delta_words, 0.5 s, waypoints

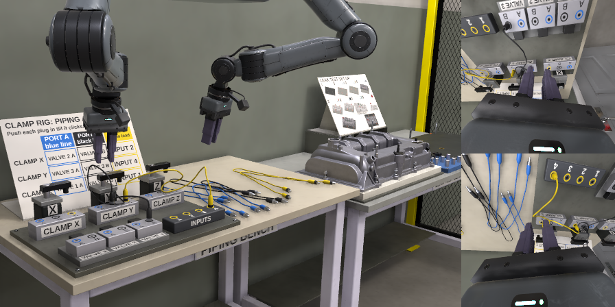R -54 311 1536, -20 97 11, -46 0 -89, 21. L -301 311 1291, -10 97 20, -89 0 -45, 20. Base. Camera 537, 1 22 97, 100 -2 0

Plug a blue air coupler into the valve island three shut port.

R right 0 tipaway 0 L right 0 tipaway 0 B599419500
